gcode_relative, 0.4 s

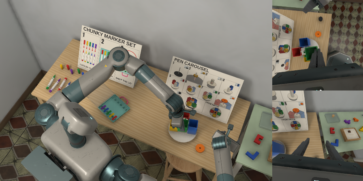R 669 -448 134, 63 0 -78, 0 -100 0, 74. L 526 -228 188, 11 -20 -97, -87 -49 0, 2. Base. Camera -187 -591 1775, 39 38 -84, 65 -76 -4

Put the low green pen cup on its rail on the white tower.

T2 G91 G1 X0.3 Y-1.9 Z-6.9 A0.0 B0.0 C0.0 S0.1
